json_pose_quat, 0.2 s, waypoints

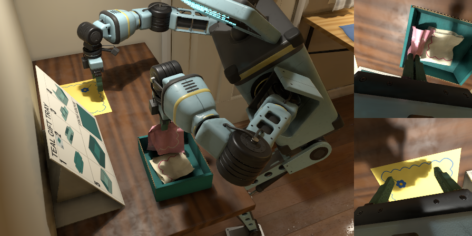R 675 -132 63, 1 0 -100, -29 96 0, 91. L 430 222 129, 3 -15 -99, -24 96 -15, 2. Base. Camera 473 998 823, -8 -76 -65, -100 9 2
{"right": {"position": [0.675, -0.132, 0.063], "rotation": [0.003, -0.148, 0.989, 0.000], "gripper": 0.091}, "left": {"position": [0.430, 0.222, 0.129], "rotation": [0.008, -0.123, 0.989, -0.076], "gripper": 0.002}, "base": [0.000, 0.000, 0.000]}

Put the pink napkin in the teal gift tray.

{"right": {"rotation": [0.000, -0.155, 0.988, 0.000]}, "left": {"position": [0.431, 0.215, 0.117], "rotation": [0.008, -0.123, 0.989, -0.087]}}
